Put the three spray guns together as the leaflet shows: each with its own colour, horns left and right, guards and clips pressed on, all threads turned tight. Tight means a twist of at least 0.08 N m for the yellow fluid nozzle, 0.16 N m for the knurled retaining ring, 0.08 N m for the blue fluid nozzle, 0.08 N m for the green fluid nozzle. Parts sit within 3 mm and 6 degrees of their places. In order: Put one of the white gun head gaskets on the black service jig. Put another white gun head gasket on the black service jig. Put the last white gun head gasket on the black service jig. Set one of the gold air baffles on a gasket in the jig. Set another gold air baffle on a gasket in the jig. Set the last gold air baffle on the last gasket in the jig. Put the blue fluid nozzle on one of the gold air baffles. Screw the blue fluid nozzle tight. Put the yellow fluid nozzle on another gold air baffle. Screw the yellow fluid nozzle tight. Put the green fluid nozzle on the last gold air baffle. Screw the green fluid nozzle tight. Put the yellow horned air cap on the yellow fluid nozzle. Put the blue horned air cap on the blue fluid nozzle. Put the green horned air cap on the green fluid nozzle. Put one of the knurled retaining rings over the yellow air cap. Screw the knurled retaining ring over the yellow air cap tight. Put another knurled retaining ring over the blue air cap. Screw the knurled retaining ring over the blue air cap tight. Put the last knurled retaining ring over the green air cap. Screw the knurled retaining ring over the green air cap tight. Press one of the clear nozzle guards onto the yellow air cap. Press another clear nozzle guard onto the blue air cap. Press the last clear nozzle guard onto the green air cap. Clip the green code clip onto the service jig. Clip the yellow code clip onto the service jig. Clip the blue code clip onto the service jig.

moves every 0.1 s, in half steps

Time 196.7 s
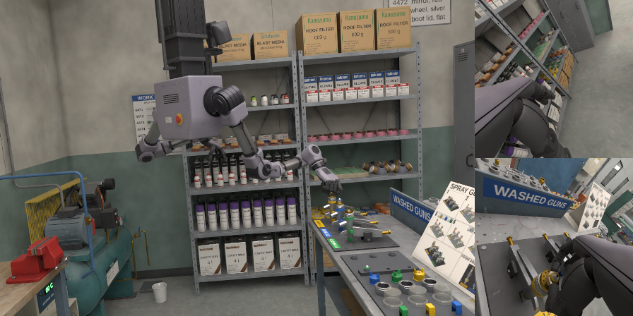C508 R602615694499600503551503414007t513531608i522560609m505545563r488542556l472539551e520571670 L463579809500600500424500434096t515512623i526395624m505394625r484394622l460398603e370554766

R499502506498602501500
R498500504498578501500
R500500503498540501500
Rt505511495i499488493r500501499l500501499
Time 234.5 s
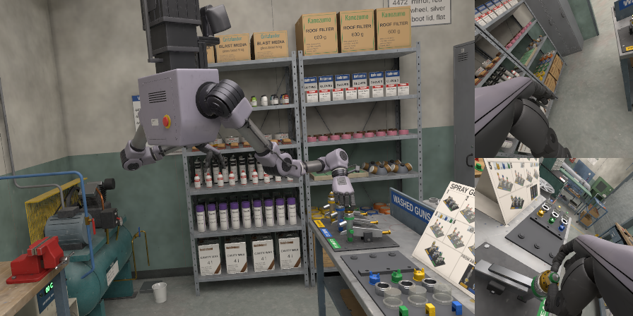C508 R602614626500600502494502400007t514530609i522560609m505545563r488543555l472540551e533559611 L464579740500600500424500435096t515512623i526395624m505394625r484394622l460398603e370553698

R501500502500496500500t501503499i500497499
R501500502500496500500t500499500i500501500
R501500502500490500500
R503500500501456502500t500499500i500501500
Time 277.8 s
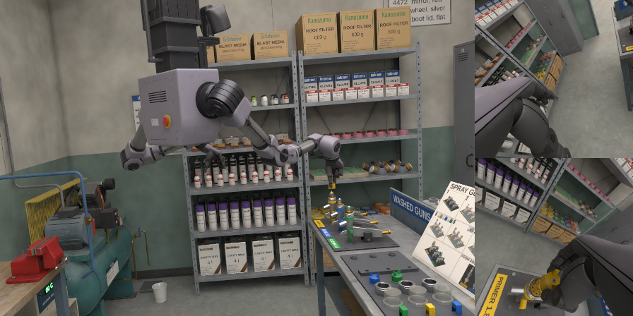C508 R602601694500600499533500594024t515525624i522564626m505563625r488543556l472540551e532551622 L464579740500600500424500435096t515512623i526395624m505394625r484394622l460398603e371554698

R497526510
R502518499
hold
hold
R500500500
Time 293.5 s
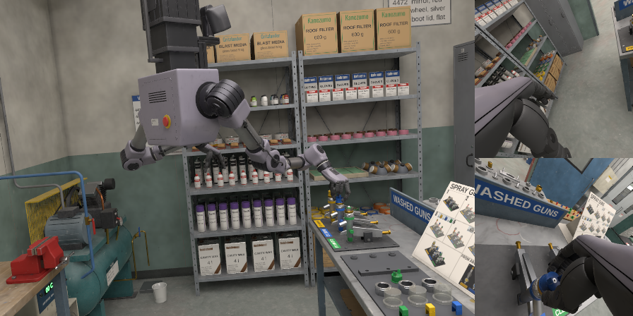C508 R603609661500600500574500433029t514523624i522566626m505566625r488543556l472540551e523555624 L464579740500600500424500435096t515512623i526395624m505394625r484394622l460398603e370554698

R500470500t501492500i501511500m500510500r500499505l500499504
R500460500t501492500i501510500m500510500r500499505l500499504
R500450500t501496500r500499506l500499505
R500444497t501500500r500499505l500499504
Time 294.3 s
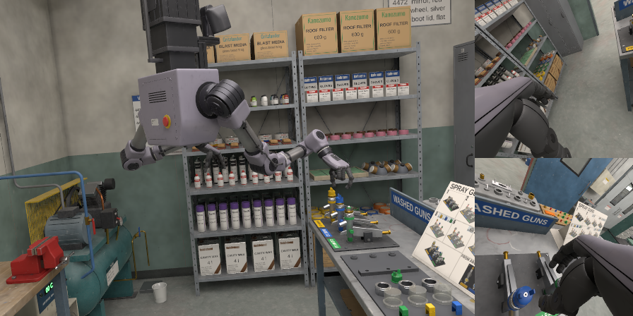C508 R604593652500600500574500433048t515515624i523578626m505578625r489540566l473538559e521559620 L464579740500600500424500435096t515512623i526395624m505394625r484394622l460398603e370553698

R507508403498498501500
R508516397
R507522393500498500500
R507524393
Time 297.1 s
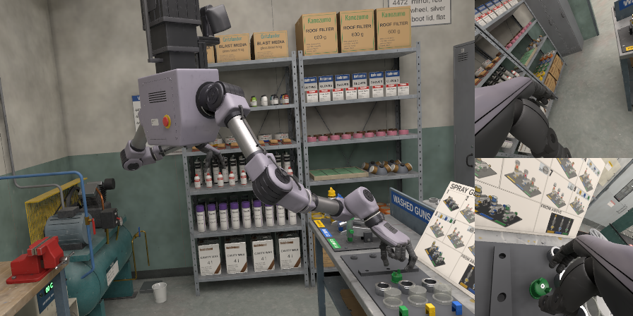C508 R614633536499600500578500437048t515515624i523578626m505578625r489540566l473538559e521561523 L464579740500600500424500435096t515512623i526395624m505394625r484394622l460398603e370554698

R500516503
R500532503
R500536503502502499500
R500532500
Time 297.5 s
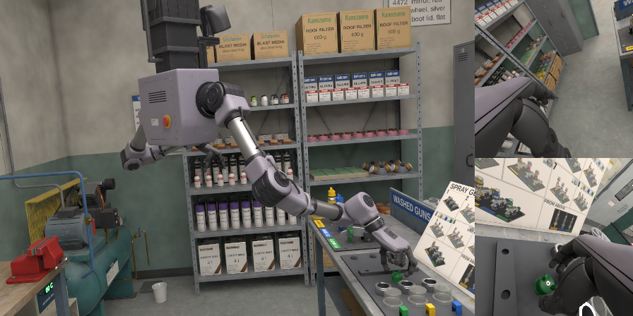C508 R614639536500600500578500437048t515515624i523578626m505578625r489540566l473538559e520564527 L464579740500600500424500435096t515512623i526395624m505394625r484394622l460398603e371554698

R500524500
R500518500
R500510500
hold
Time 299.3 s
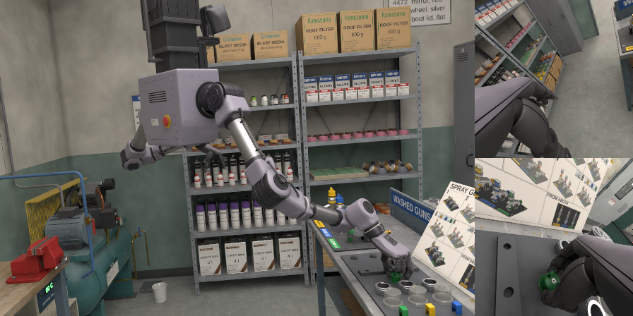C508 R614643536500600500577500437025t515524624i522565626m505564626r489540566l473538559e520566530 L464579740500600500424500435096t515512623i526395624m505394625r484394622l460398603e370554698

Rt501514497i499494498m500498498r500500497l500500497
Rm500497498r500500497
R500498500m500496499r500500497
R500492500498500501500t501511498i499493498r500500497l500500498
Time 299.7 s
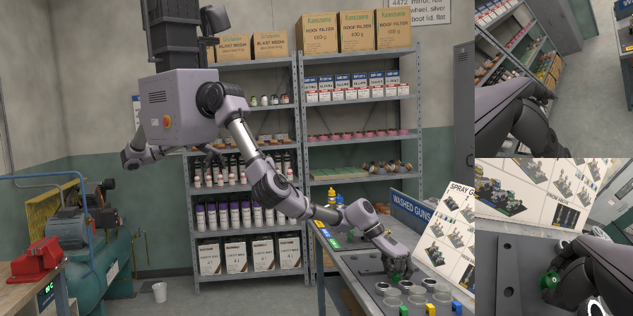C508 R614643536500600500577500437024t515526624i522565626m505565625r489540562l473538557e520566530 L464579740500600500424500435096t515512623i526395624m505394625r484394622l460398603e370554698

R500480500r500500497l500500498
R500468500
R499456511500496500500r500501497l500501498
R496448534500488500500
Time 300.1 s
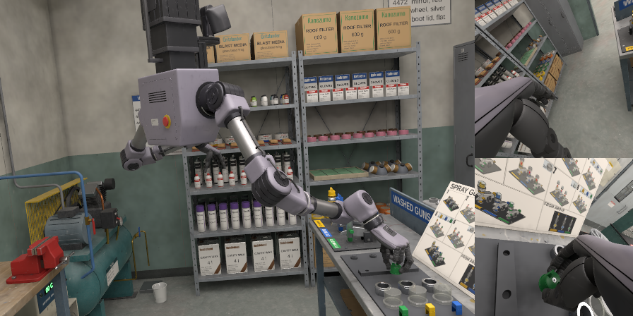C508 R614635538500600500579500438024t514526624i522565626m505565625r488541559l473538554e520563525 L464579740500600500424500435096t515512623i526395624m505394625r484394622l460398603e370553698

R493446562500482500500
R491448586500476500500t502512497m500495498r500501498l500501498
R490454597500472500500t502513497i499492498
R489456600500470500500t502515497i499491498m500494498l500501498
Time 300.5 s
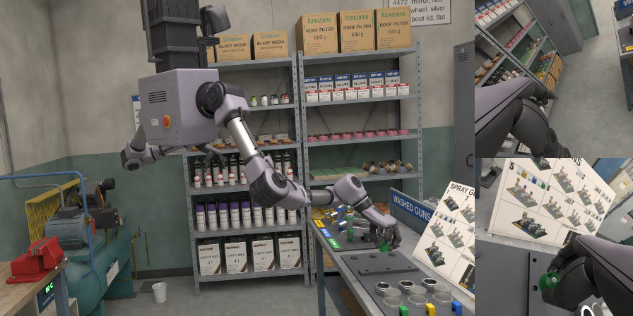C508 R611624557500600499589499454024t515526624i522565626m505565625r488542557l472539552e519564526 L464579740500600500424500435096t515512623i526395624m505394625r484394622l460398603e371554698

R488456601501468502500t502515496r500501499l500501499
R489458603501468502500t502513497i499492498m500495498l500501499
R491460601500468500500t501511497
R489460603500468500500i499493498m500496499
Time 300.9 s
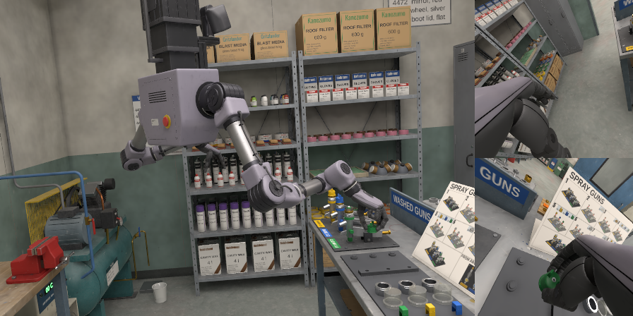C508 R609614579500600499597499477024t515526624i522565626m505565625r488543556l472540551e517571536 L464579740500600500424500435096t515512623i526395624m505394625r484394622l460398603e371554698

R489460603501468502500
R490458604501466502500
R490460604500466500500m500496498
R488462604502468499500
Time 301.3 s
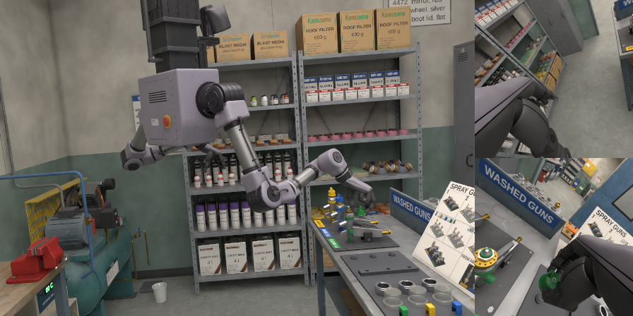C508 R606606602500600499600500502024t515526624i522565626m505565625r488543556l472540551e516577554 L464579740500600500424500435096t515512623i526395624m505394625r484394622l460398603e371554698

R488468604503470500500
R488474608501470502500
R491484596500474500500
R492496575500480500500
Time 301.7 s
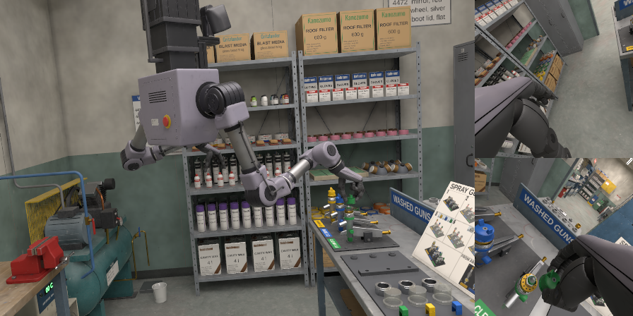C508 R604601623500600500597500522024t515526624i522565626m505565625r488543556l472540551e515578575 L464579740500600500424500435096t515512623i526395624m505394625r484394622l460398603e371554698

R495510545500486500500
R498522520
R498522501
hold
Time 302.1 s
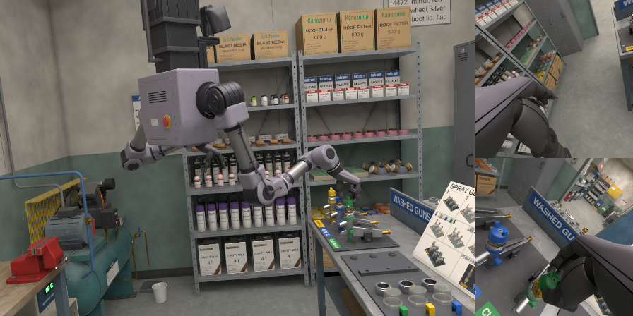C508 R603604627500600499596500527024t515526624i522565626m505565625r488543556l472540551e513578580 L464579740500600500424500435096t515512623i526395624m505394625r484394622l460398603e371554698

hold
hold
R501502502
R503506500
R503510500503502500500
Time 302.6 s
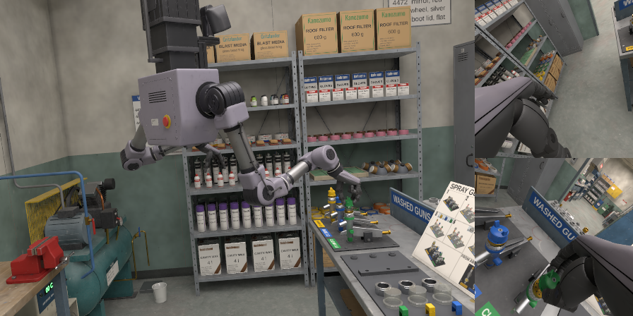C508 R603605627500600500596500527024t515526624i522565626m505565625r488543556l472540551e513578580 L464579740500600500424500435096t515512623i526395624m505394625r484394622l460398603e370554698

R500510500
R500510500500500500500
R500510500
R500510500
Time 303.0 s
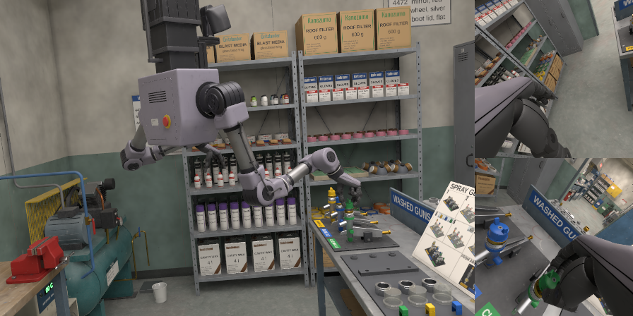C508 R604607627500600500597500526024t515526624i522565626m505565625r488543556l472540551e513579579 L464579740500600500424500435096t515512623i526395624m505394625r484394622l460398603e370553698

R500510500
R500500500t502512497i499492497m500495498
Rt503513497
Ri499492498
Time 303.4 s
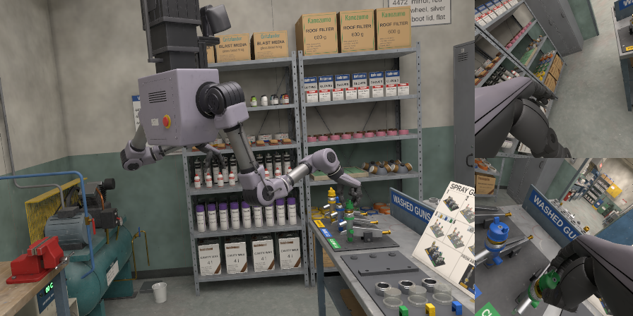C508 R604608627500600500597500526024t515526624i522565625m505565625r488543556l472540551e513579579 L464579740500600500424500435096t515512623i526395624m505394625r484394622l460398603e370554698

hold
hold
hold
R498500501
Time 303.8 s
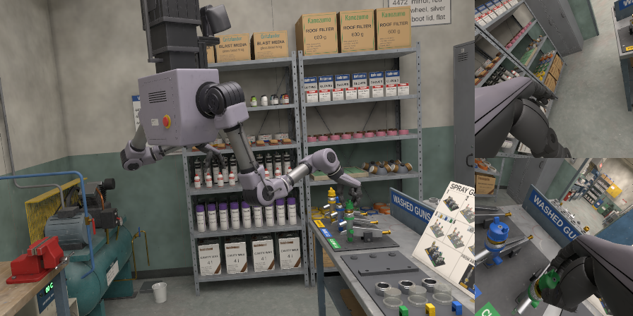C508 R604608627500600500597500526024t515526624i522565626m505565625r488543556l472540551e513579579 L464579740500600500424500435096t515512623i526395624m505394625r484394622l460398603e370554698

R497498500500498500500
R497496500
R497500500500498500500
R498506501
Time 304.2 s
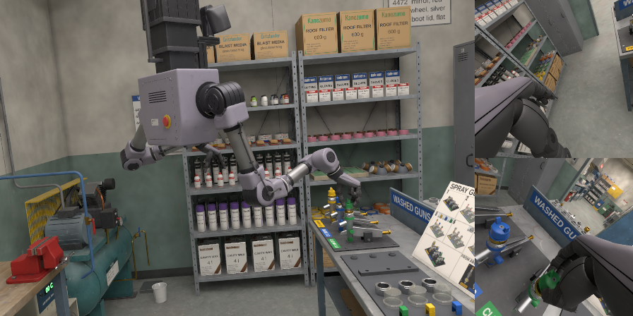C508 R603607627500600500596500527024t516526624i522565626m505565625r488543556l472540551e513579579 L464579740500600500424500435096t515512623i526395624m505394625r484394622l460398603e370553698

R500508500
R500510500
R500510500t500511498m500496499
R500510500m500497499
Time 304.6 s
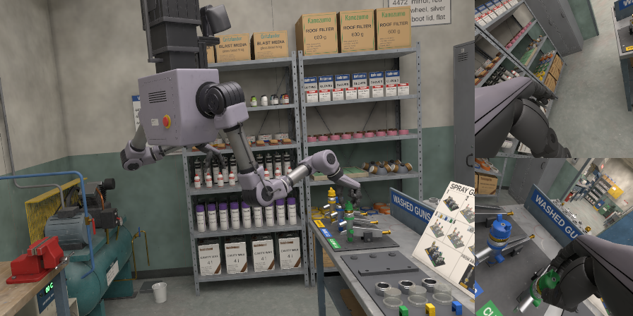C508 R603609627500600500596500527024t515526624i522565626m505565625r488543556l472540551e512579579 L464579740500600500424500435096t515512623i526395624m505394625r484394622l460398603e370554698

R500510500
R500508500i499493498
R500500500t502514497i499492498m500496499
hold
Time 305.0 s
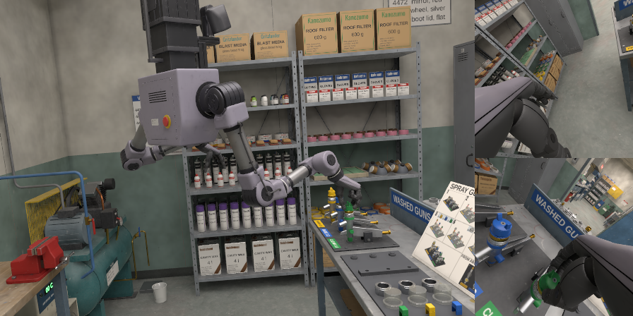C508 R603610627500600501596500527024t514526625i522564626m505564625r488543556l472540551e512579579 L464579740500600500424500435096t515512623i526395624m505394625r484394622l460398603e371554698

R499500498
hold
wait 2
R500502500t501508498i500495498m500497499
Rt500501500i500499500m500499500
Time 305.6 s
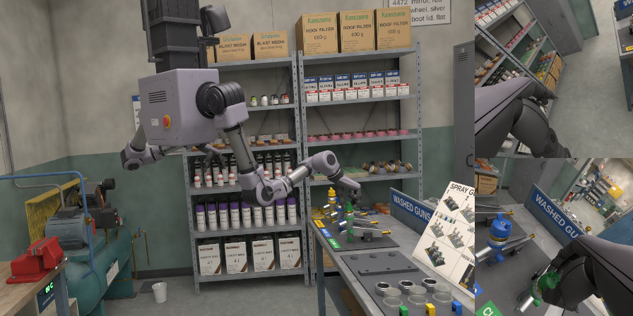C508 R603610627500600500596500527024t515526625i522565626m505565625r488543556l472540551e512579578 L464579740500600500424500435096t515512623i526395624m505394625r484394622l460398603e370554698

Rt500499500i500501500m500501500
hold
Rt500499500i500501500m500502500
R498498501i500501500
R500492500t500496500i500504500m500504500
R500482500t500494500i501509500m500507500r500498504l500498503
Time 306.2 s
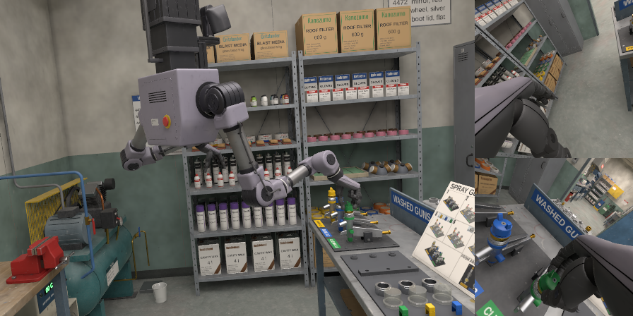C508 R603609627500600500596500527029t515523625i522567626m505568625r488543556l472540551e512579579 L464579740500600500424500435096t515512623i526395624m505394625r484394622l460398603e370554698

R500470500t500491499i501511499m500510500r500499505l500499504
R500458500t500494499r500499505l500499504
R500448500r500499506l500499505
R500446500i500501500r500499505
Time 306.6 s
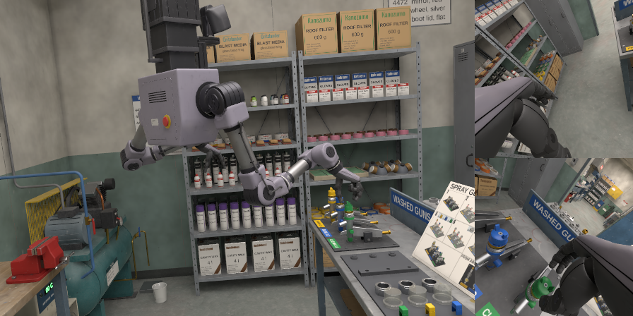C508 R603601627500600500596500527047t514515624i523578625m505577625r489541562l473539556e514578580 L464579740500600500424500435096t515512623i526395624m505394625r484394622l460398603e370553698

R500466500r500499504l500499504
hold
hold
hold
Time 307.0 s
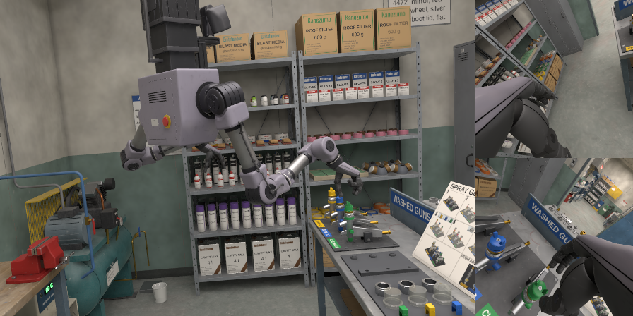C508 R603596627500600500596500527048t514515624i523578625m505578625r489540566l473538560e515578580 L464579740500600500424500435096t515512623i526395624m505394625r484394622l460398603e370553698

B501501500
B505506500
R501500502 B514515500
B524526500
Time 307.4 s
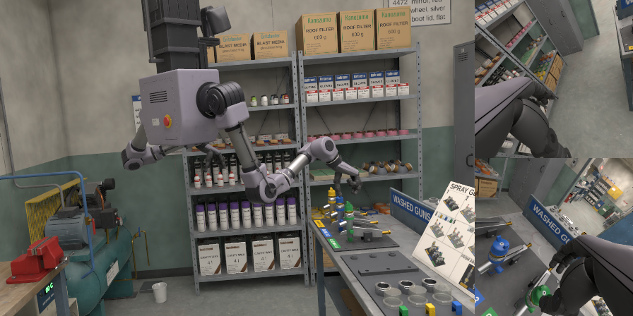C508 R603597632500600500596500527048t514515624i523578625m505578625r489540566l473538560e516578584 L464579745500600500424500435096t515512623i526395624m505394625r484394622l460398603e371554702

B532536501
B537542501
B539544501
B538543500
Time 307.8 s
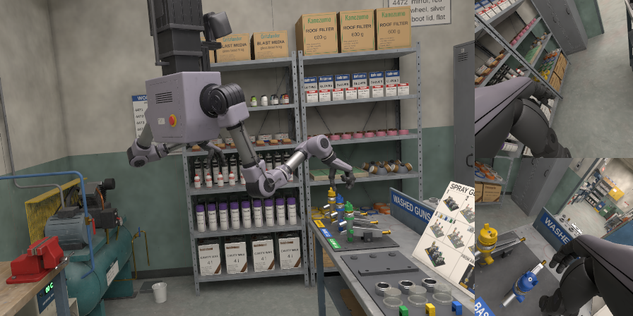C508 R604596658500600501596500528048t514515624i523578625m505578625r489540566l473538560e516578607 L464579770500600500424500435096t515512623i526395624m505394625r484394622l460398603e371554725

B534538500
R499500496 B528531500
B519521501
B509510501
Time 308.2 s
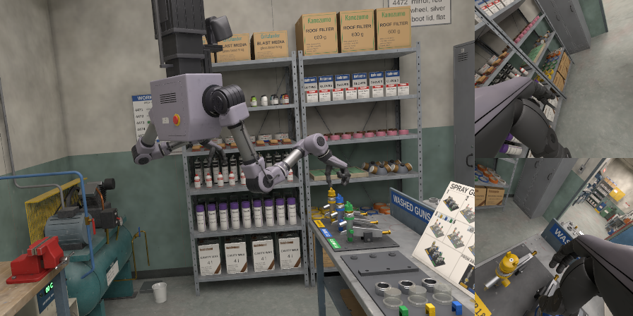C508 R604596675500600501596500528048t514515624i523578625m505578625r489540566l473538560e516578626 L464579787500600500424500435096t515512623i526395624m505394625r484394622l460398603e371553743

hold
hold
hold
hold
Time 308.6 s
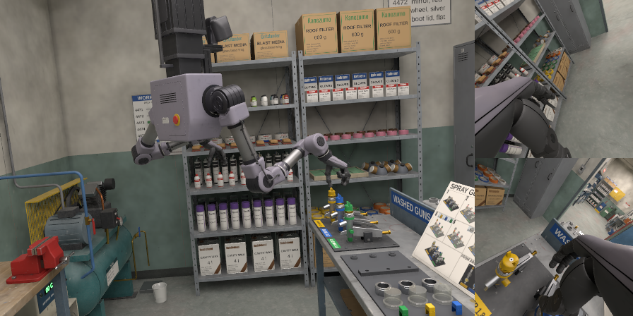C508 R604596674500600500596500528048t514515624i523578625m505578625r489540566l473538560e516578627 L464579786500600500424500435096t515512623i526395624m505394625r484394622l460398603e371553744

hold
hold
R499500476500506500500t501498500i500502500m500503500
R499502447500514500500t501496500i500504500m500505500
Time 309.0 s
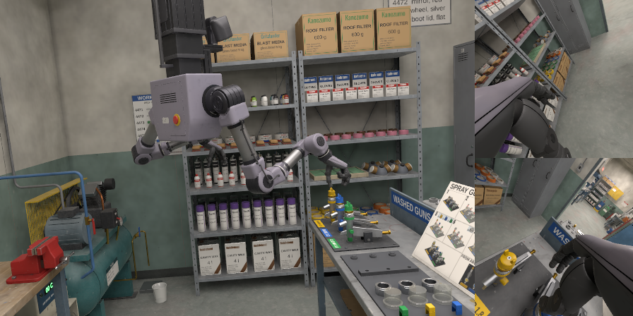C508 R604596671500600501597500525050t515514624i523579625m505579625r489540566l473538560e516578625 L464579786500600500424500435096t515512623i526395624m505394625r484394622l460398603e371553744

R499504414498520501500m500504500
R498502397498524501500
R499502389500526500500
R498504387500530500500
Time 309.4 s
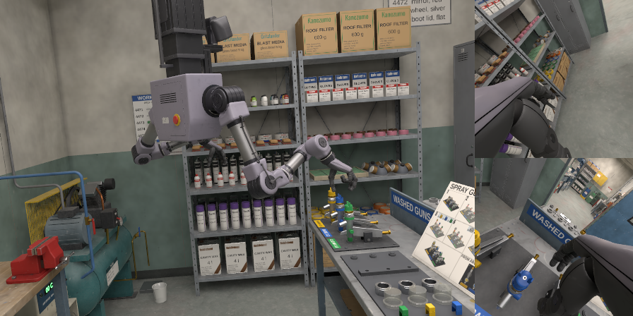C508 R604597648500600500600500506056t515511624i524582625m505582625r489540566l473538560e518577603 L464579786500600500424500435096t515512623i526395624m505394625r484394622l460398603e371553744

R498504387500532500500
R500506390500532500500
R503510388500534500500
R505516389500536500500
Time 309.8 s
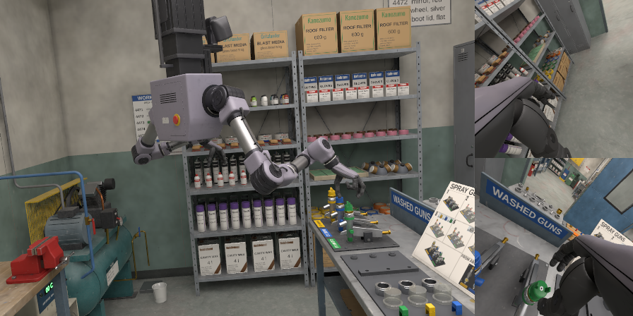C508 R604599624500600500598500481056t515511624i524582625m505582625r489540566l473538560e520565574 L464579786500600500424500435096t515512623i526395624m505394625r484394622l460398603e371553744

R509522391500536500500
R511528395498536501500
R514532395498538501500
R514532398500536500500
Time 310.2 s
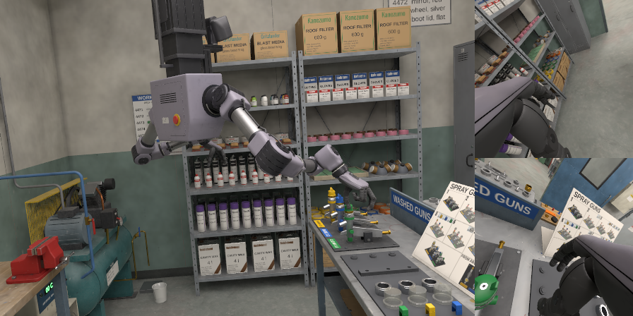C508 R607606601500600500589501455056t515511624i524582625m505582625r489540566l473538560e526546555 L464579786500600500424500435096t515512623i526395624m505394625r484394622l460398603e371553744

R512534396499534498500
R512532396499532498500
R512532399500528500500
R514532395500524500500
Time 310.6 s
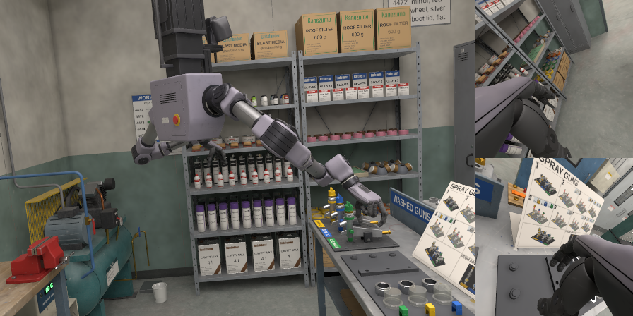C508 R610613578500600500577500436056t515511624i524582625m505582625r489540566l473538560e530531548 L464579786500600500424500435096t515512623i526395624m505394625r484394622l460398603e371553744

R512532396500520500500
R510530393500516500500
R510526396500508500500
R511526395499504498500
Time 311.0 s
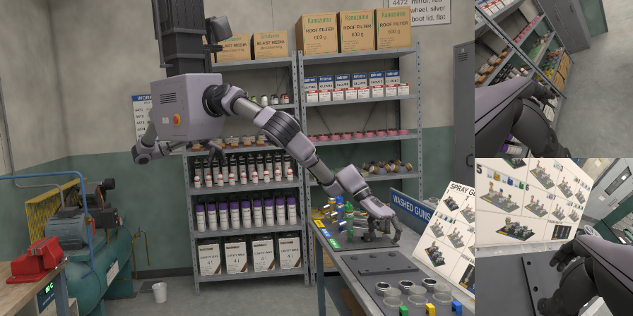C508 R612619554500600501570501429056t515511624i524582625m505582625r489540566l473538560e532523546 L464579786500600500424500435096t515512623i526395624m505394625r484394622l460398603e371553744

R508526394499500498500
R506526394500494500500
R504526392498490501500
R505526397499488498500
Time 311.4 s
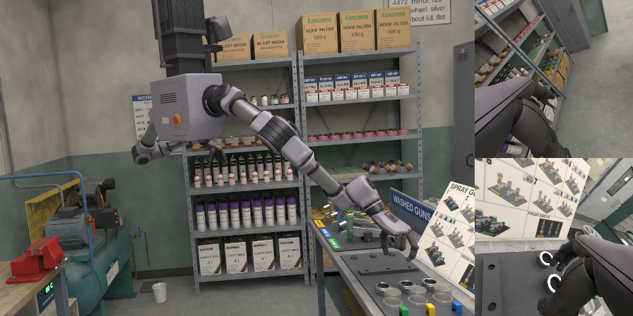C508 R614625531499600500574501432056t515511624i524582625m505582625r489540566l473538560e529527546 L464579786500600500424500435096t515512623i526395624m505394625r484394622l460398603e371553744

R503532414499488498500
R503534436499490498500
R501534469499494498500
R499530493
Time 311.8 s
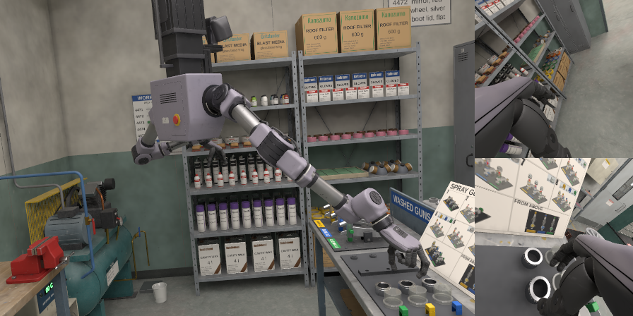C508 R615632519500600500578500437056t515511624i524582625m505582625r489540566l473538560e527539551 L464579786500600500424500435096t515512623i526395624m505394625r484394622l460398603e371554744

R500518503
hold
hold
hold
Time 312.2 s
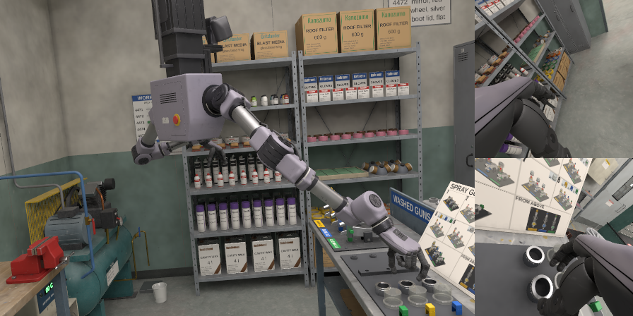C508 R615633519500600500578500437056t515511624i524582625m505582625r489540566l473538560e527542553 L464579786500600500424500435096t515512623i526395624m505394625r484394622l460398603e371554744

R501518502
R500534500500500503500
R498538504
R500532503
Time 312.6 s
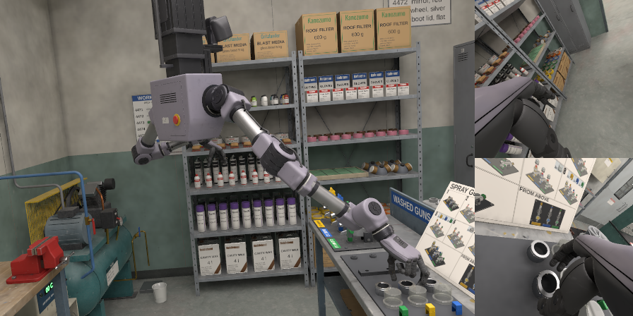C508 R614639520499600500578501437056t515511624i524582625m505582625r489540566l473538560e529548559 L464579786500600500424500435096t515512623i526395624m505394625r484394622l460398603e371554744

R500526500
R500520500
R500510500
hold
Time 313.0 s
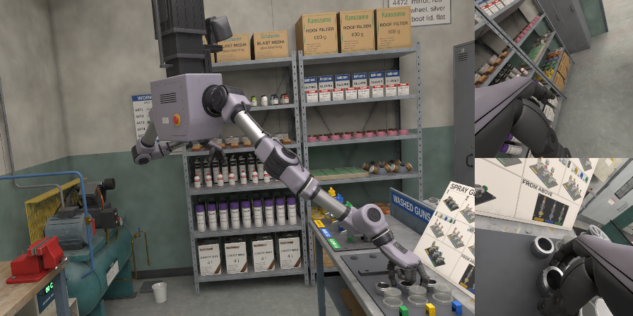C508 R614643520499600500578501437056t515511624i524582625m505582625r489540566l473538560e532552566 L464579786500600500424500435096t515512623i526395624m505394625r484394622l460398603e371554744

hold
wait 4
R500500497
hold
hold
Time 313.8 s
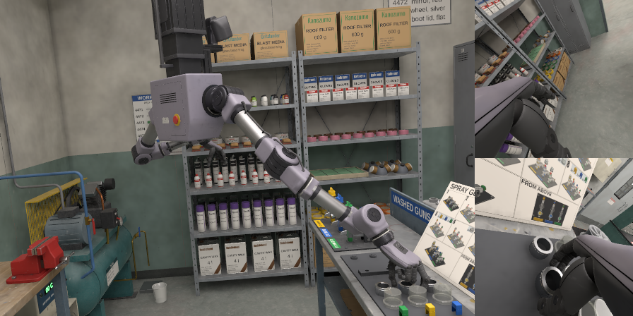C508 R614643519499600500578501437056t515511624i524582625m505582625r489540566l473538560e533552566 L464579786500600500424500435096t515512623i526395624m505394625r484394622l460398603e371554744

hold
Rt500505500i500496500m500497500
Rt500506500i500495500m500495500
Ri500495500
Rt500504500i500495500m500495500
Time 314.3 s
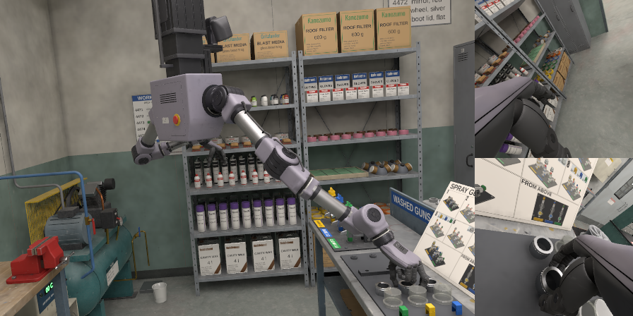C508 R614643519499600500578501437046t515516624i523577625m505577625r489540566l473538560e533552566 L464579786500600500424500435096t515512623i526395624m505394625r484394622l460398603e371553744

Rt500504500i500496500m500495500
Ri500495500m500495500
Rt500498500i500501500m500495500
Rt500504500i500498500m500498500
Rt501516498i500494499m500495498r500500498l500500498
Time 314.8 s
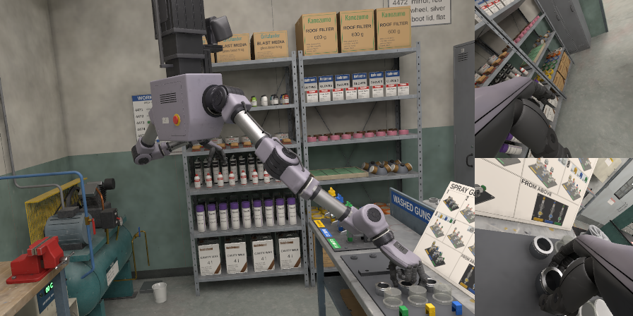C508 R614643519499600500578501437042t515516624i523575625m505572625r489540566l473538560e533552566 L464579786500600500424500435096t515512623i526395624m505394625r484394622l460398603e371554744

Rt502527494i499488498m500490497r500500497
R500496500t502528492i499487497m500488495l500500497
R500490500500500497500t502528492i499484496m500485495r500500497
R502480499r500500497l500500498
